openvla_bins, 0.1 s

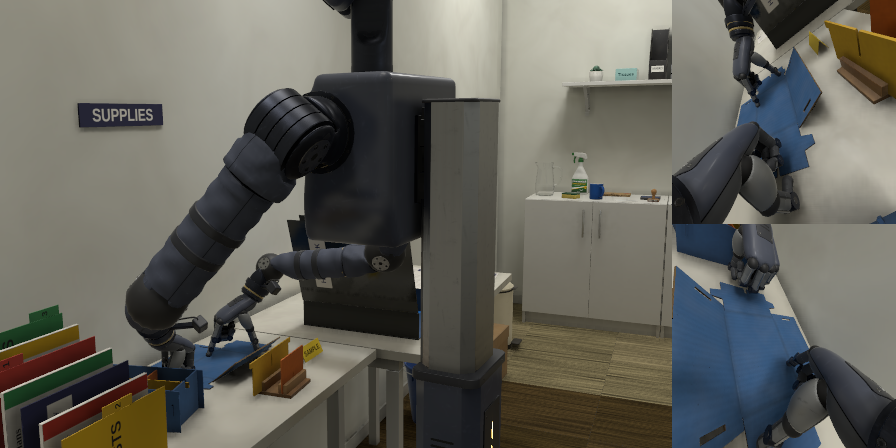R -256 309 1712, 0 99 15, -94 5 -34, 74, tips 16 -15 122, 15 104 124, 6 44 74, -10 40 67, -22 39 60. L -329 349 1497, 2 99 15, -22 15 -96, 2, tips 17 -22 107, 20 -35 72, 6 -44 74, -10 -40 66, -21 -39 60. Base. Camera 577, -1 -99 -15

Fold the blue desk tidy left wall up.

128 128 128 128 128 128 187 128 128 128 128 128 128 128 128 128 128 128 128 128 128 128 128 128 128 128 128 128 7 128 128 128 128 128 128 128 128 128 128 128 128 128 128 128 128 128 128
